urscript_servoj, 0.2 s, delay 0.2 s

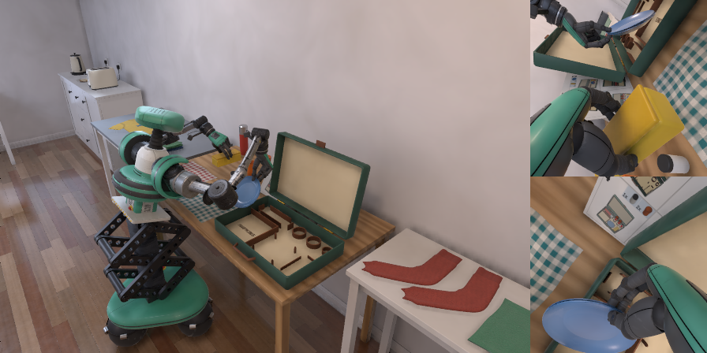R joints 126 84 -79 107 100 -115 26, 403 -390 196, -56 1 -83, 83 1 -56, 1, tips 15 39 124, 24 54 124, 6 56 123, -10 43 56, -22 42 51. L joints 96 35 -58 121 81 -66 -14, 463 -60 184, 39 -18 -90, 4 98 -18, 55, tips 16 -11 125, 25 -81 126, 6 -82 126, -10 -43 56, -22 -42 51. Torso joints 116. Base. Camera -480 -1547 973, 56 69 -47, 77 -64 -1
servoj([2.1992, 1.4574, -1.3739, 1.8613, 1.7527, -2.0004, 0.4462]) # right
rq_move(253) # right
set_thumb([0.015, 0.039, 0.124]) # right
set_index([0.024, 0.054, 0.124]) # right
set_middle([0.006, 0.056, 0.123]) # right
set_ring([-0.010, 0.043, 0.056]) # right
set_little([-0.022, 0.042, 0.051]) # right
servoj([1.6812, 0.6081, -1.0160, 2.1122, 1.4194, -1.1517, -0.2472]) # left
rq_move(108) # left
set_thumb([0.016, -0.011, 0.125]) # left
set_index([0.025, -0.081, 0.126]) # left
set_middle([0.006, -0.082, 0.126]) # left
set_ring([-0.010, -0.043, 0.056]) # left
set_little([-0.022, -0.042, 0.051]) # left
set_torso([0.116])
set_base([0.000, 0.000, 0.0000])

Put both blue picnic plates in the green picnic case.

servoj([2.1995, 1.4567, -1.3737, 1.8587, 1.7540, -2.0035, 0.4452]) # right
rq_move(255) # right
set_thumb([0.018, 0.064, 0.112]) # right
set_index([0.021, 0.044, 0.120]) # right
set_middle([0.005, 0.046, 0.119]) # right
set_little([-0.021, 0.041, 0.052]) # right
servoj([1.6834, 0.6060, -1.0160, 2.1113, 1.4192, -1.1534, -0.2455]) # left
rq_move(147) # left
set_thumb([0.016, -0.036, 0.120]) # left
set_index([0.024, -0.070, 0.125]) # left
set_middle([0.006, -0.070, 0.123]) # left
set_little([-0.021, -0.042, 0.051]) # left
set_base([-0.004, -0.014, 0.0003])
